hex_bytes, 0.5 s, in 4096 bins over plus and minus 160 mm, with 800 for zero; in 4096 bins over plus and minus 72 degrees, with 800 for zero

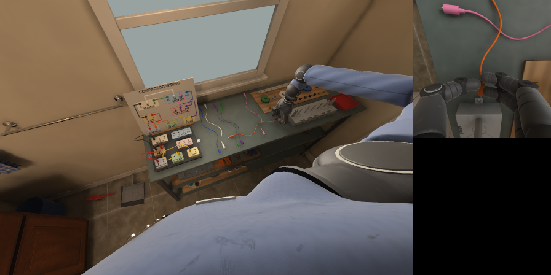R 496 833 657, 8 100 2, -26 0 97, 1, tips 0 -14 159, 15 6 159, -15 13 161. Base. Head -19 58. Camera 1733, 0 85 52, 100 1 0

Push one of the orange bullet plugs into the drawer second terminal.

AD18202C880288A7EFFFF80081D7F58007DA7F28007F3801800800800800800
